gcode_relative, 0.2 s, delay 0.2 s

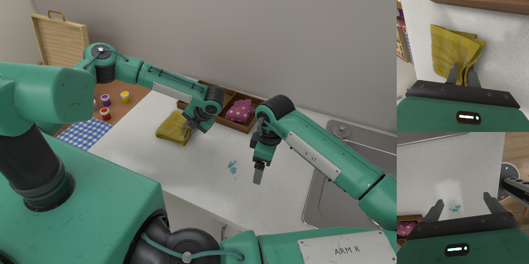R 462 -279 122, -1 0 -100, -100 -2 1, 100. L 585 44 31, 0 52 -86, -2 -86 -52, 24. Base. Camera -50 -343 757, 62 33 -71, 45 -89 -3

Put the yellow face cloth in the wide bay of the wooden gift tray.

T2 G91 G1 X-0.2 Y-6.8 Z3.4 A-2.2 B0.1 C0.0 S23.7
